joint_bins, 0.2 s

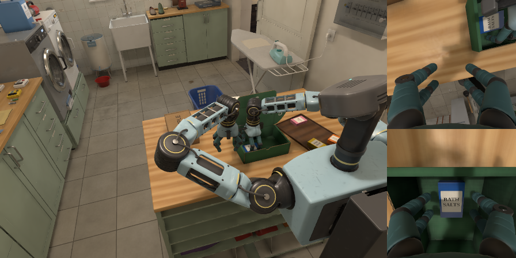R joints 102 -1 -111 64 -70 76 -119, 512 44 933, 0 0 -100, 100 0 0, 73, tips 18 -44 131, 19 45 131, -19 44 131, -19 -44 131. L joints 133 56 -119 120 -70 82 -47, 420 202 1051, 10 -3 -99, -26 -97 0, 50, tips 19 33 131, 19 -34 131, -19 -34 131, -19 32 131. Torso joints 684. Base. Camera -305 473 1756, 78 -14 -62, -24 -97 -8

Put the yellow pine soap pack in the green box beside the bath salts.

139 141 135 142 132 134 130 166 128 128 128 128 128 128 128 128 128 128 128 128 128 128 128 128 128 128 128 116 128 128 128 128 128 128 128 128 128 128 128 128 128 128 128 128
